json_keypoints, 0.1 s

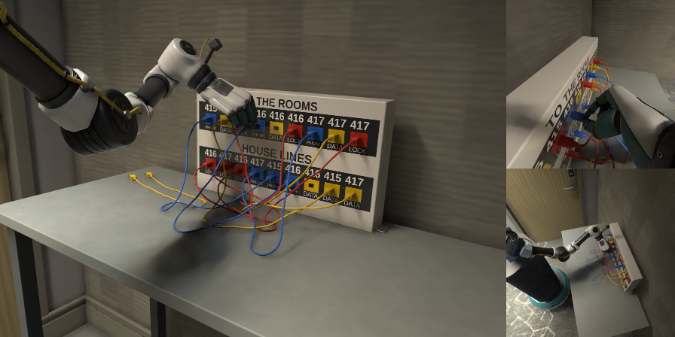R 520 -569 1060, 43 -37 -83, -64 -77 1, 0, tips 16 37 124, 19 54 125, 6 44 72, -10 40 64, -21 39 58. Base. Camera -468 -548 1219, 97 -3 -26, -3 -100 3
{"arm": {"points": [469.4, -525.2, 1159.6, 526.8, -561.6, 1060.3, 514.1, -577.0, 1060.6], "thumb": [15.7, 36.6, 123.8], "index": [19.3, 54.0, 125.3], "middle": [6.1, 43.6, 72.0], "ring": [-9.8, 40.4, 64.4], "little": [-21.0, 39.5, 58.0]}, "base": [0.0, 0.0, 0.000]}

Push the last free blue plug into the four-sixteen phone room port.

{"arm": {"points": [469.5, -525.4, 1161.0, 527.4, -561.9, 1061.9, 514.7, -577.3, 1062.2], "thumb": [15.7, 47.6, 120.8], "index": [18.3, 42.0, 121.3], "middle": [6.1, 43.6, 69.0], "ring": [-9.8, 40.4, 61.4], "little": [-20.6, 39.5, 56.0]}}
